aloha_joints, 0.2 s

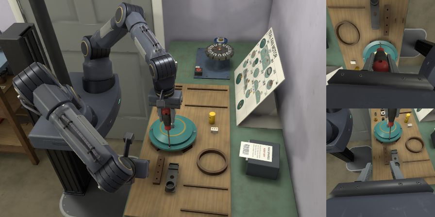R joints 50 26 9 78 15 93 -132, 389 -419 213, 1 71 -71, 100 -2 0, 50. L joints -42 63 15 54 -26 82 -37, 451 -197 201, 0 0 -100, -100 9 0, 33. Torso joints 529. Base. Camera 605 -986 958, -15 74 -66, 99 15 -6
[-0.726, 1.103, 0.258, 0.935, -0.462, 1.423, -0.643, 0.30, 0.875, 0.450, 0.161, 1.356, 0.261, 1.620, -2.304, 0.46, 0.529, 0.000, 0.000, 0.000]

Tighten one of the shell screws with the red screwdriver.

[-0.676, 1.115, 0.357, 0.942, -0.541, 1.431, -1.152, 0.00, 0.874, 0.450, 0.161, 1.355, 0.261, 1.621, -2.303, 0.46, 0.528, 0.000, 0.000, 0.000]
